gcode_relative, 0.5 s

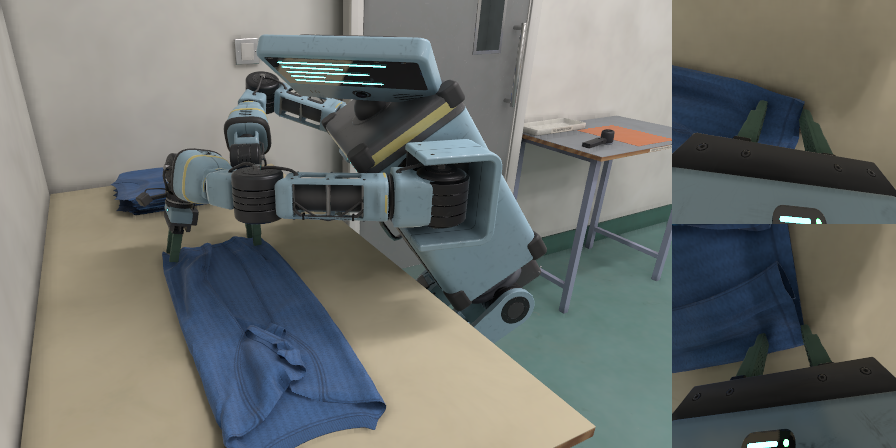R 415 -130 18, -2 6 -100, 25 -97 -6, 46. L 612 -79 18, 24 12 -96, 23 -97 -6, 46. Base. Camera 430 1045 572, -18 -90 -41, -98 19 0

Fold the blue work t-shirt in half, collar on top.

T1 G91 G1 X0.4 Y0.4 Z-2.5 A0.3 B0.0 C0.0 S33.8
T2 G91 G1 X0.1 Y0.6 Z-3.2 A0.2 B0.0 C0.1 S46.2
